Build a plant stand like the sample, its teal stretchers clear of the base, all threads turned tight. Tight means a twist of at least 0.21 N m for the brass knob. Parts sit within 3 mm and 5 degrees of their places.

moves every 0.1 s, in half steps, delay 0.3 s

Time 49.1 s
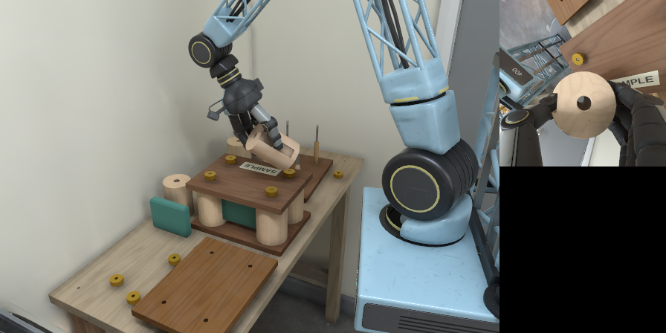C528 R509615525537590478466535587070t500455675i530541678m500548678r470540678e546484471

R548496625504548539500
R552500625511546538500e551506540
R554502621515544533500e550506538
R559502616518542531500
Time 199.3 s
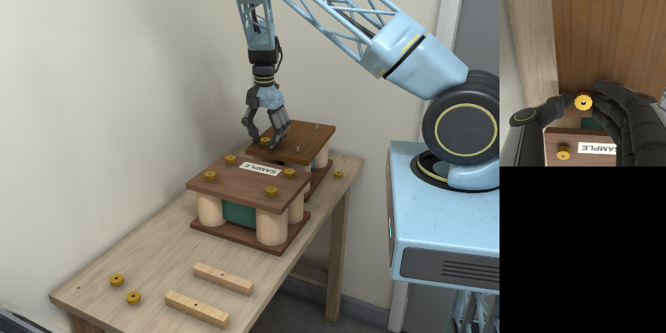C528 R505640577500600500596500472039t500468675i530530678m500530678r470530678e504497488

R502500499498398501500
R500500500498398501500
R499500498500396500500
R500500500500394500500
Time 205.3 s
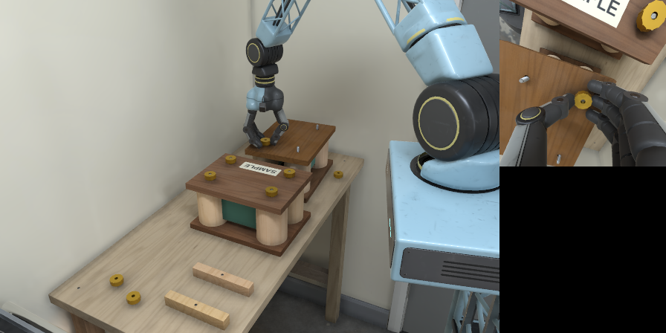C528 R506641577499600500406500533025t500476676i530517676m500525679r470517676e549484515

R495498499500614500500
R494496501500614500500t500510497
R496496500502614499500
R497496502501612497500e452506473
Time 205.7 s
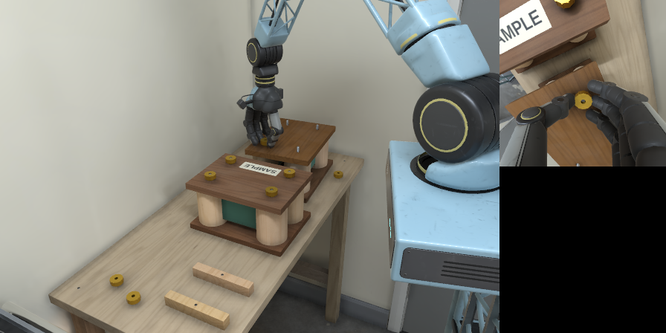C528 R506641576500600500468500595025t500476676i530517676m500525679r470517676e539484509

R497498502501610497500t500509497
R498498504502608499500
R497496502502608499500t500507497i500501500m500493498r500501500
R499496503502608499500
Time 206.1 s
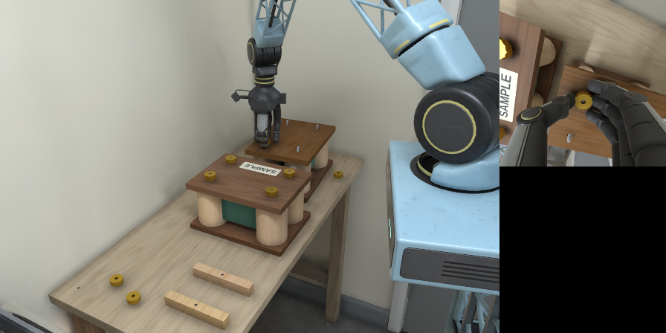C528 R505641576500600500546500589025t500476676i530517676m500525679r470517676e529485503

R499498503502610499500
R499498503502608499500t500508497i500499500m500491497
R501498502500606500500t500510497i500498500r500499500
R501498502500604500500t500511497m500490497r500498500
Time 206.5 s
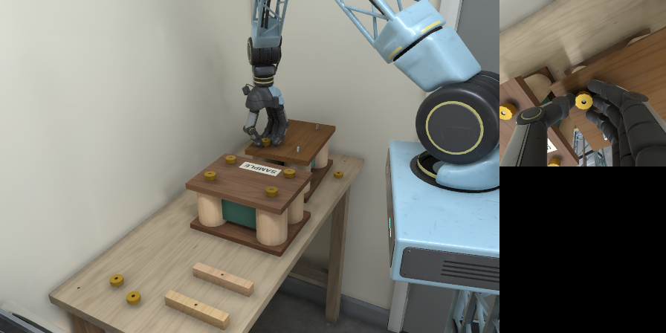C528 R505641576500600500591500541025t500476676i530517676m500525679r470518676e519488497

R501496502502604499500
R502496499502604499500t500510497
R502496499502602499500t500508497m500491497
R502498499500600500500t500505499i500502501m500492498r500502501
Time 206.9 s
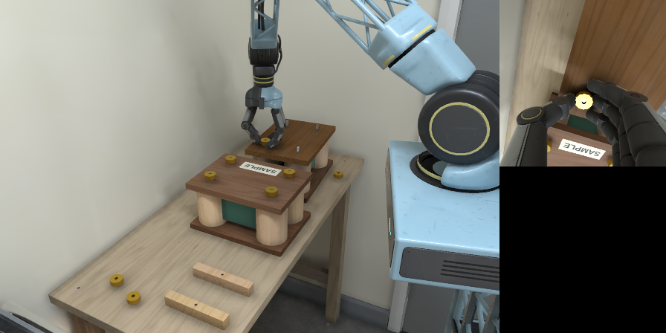C528 R505641576500600500591500459025t500478676i530516676m500526679r470517676e510493492

R501496497499598498500t500503499i500503501m500493498r500503501e455536471
R501496497499596498500t500502499m500494498
R499496498502584499500i500503501r500503501
R500498500502552499500t500503499
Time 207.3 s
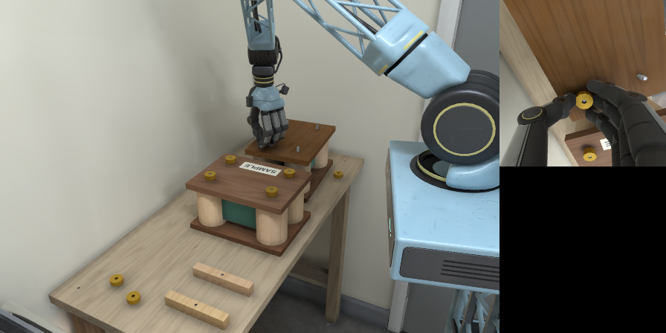C528 R505641577500600500542500409026t500477676i530517677m500526679r470517677e501499486

Ri500501500
Rt500505499r500500499
Rt500506498i500499499m500494498
Rt500504499i500499500m500495499r500499500
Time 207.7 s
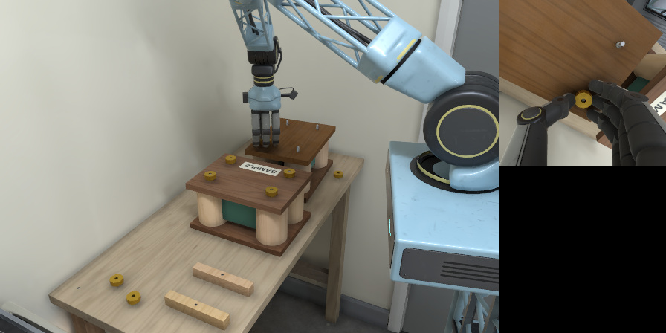C528 R505640576500600500503500400026t500475676i530519678m500525679r470520678e497503483

R500500500500496500500t500501500i500500501m500499500r500500501e497502499
R503498501500494500500t500499500i500501501m500501500r500501501e498500501
R503498501500492500500i500502500r500502500e501498502
R503500501500484500500t500498500m500501500r500502500e507494505
R503500501500452500500i500502500m500501500r500502500
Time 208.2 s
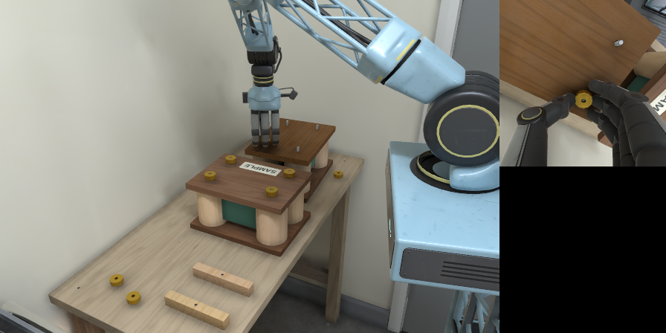C528 R505640576500600500505500400027t500475677i530519678m500526679r470520678e496503483

R502500499498422501500t500496500i500504500m500503500r500504500
R502500499498406501500t500493499i500509500m500506499r500508500
R500500500500402500500m500505499r500508500
R499500498500400500500m500502499
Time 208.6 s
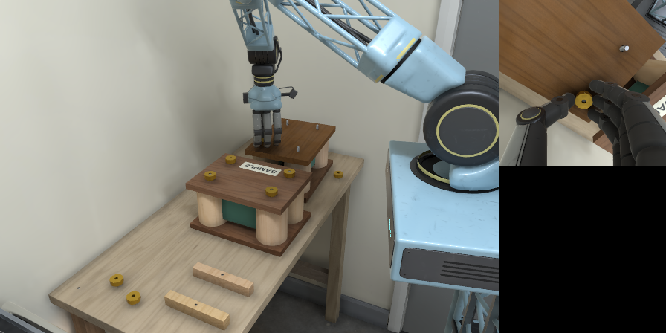C528 R506640577500600500536500407031t500473677i530521678m500528679r470522678e500500485

R499498498498400501500t500498500i500503500m500499500
R500498500498400501500
R500500500498398501500
R499500498498398501500
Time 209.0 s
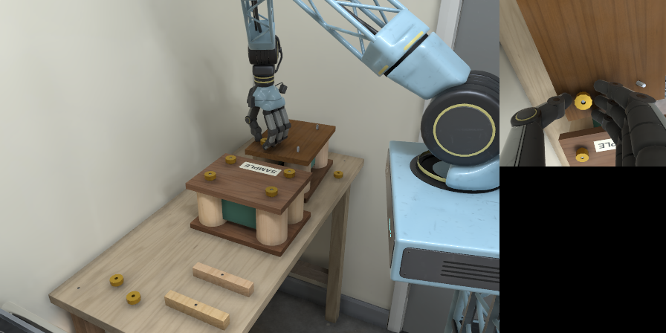C528 R506640577500600500588500452041t500468676i530529678m500532678r470530678e508494490

R500500500499396503500
R500500500499396503500
R502500499500396500500
R499500498500394500500
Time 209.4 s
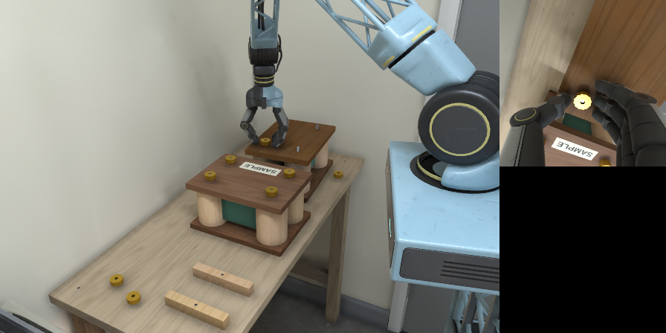C528 R505640577500600500599500513040t500467676i530530678m500530678r470530678e517489496

R499498498498392501500
R503498501498392501500
R502500499498392501500
R499500498498392501500
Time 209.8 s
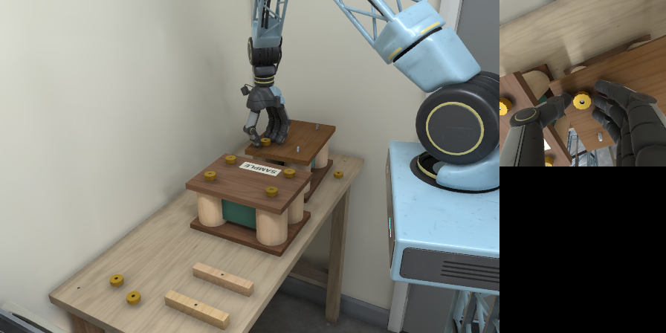C528 R505640576500600500563500578040t500467676i530530678m500530678r470530678e526486501

R500500500498390501500
R501500502498388501500
R500500500498386501500
R499500498499386503500
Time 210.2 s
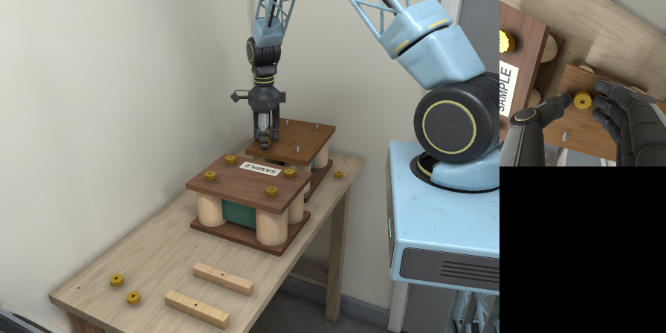C528 R505640576500600500491500600040t500467676i530530678m500530678r470530678e535484507

R499500498499386503500
R502500499498386501500
R500500500498388501500
R500500500498390501500
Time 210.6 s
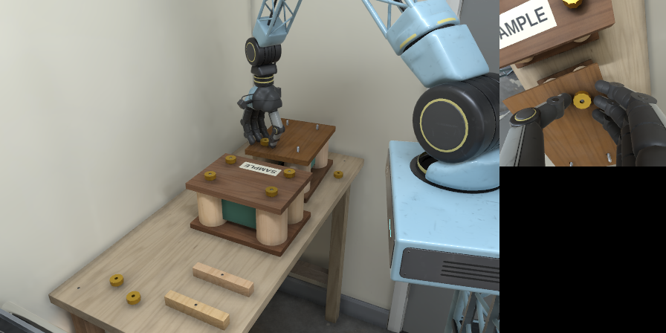C528 R505640576500600500421500562040t500467676i530530678m500530678r470530678e546483513

R500500500498392501500
R500502500500392500500
R499502498500392500500
R499500498498390501500
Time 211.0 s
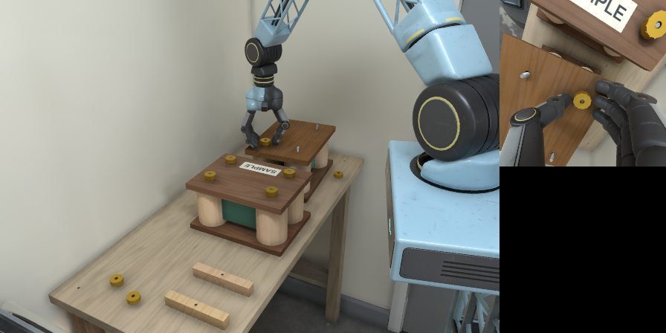C528 R505640577500600500401500487040t500467676i530530678m500530678r470530678e555485519

R500498500498390501500
R500500500498392501500
R499500498498396501500
R500500500499396503500
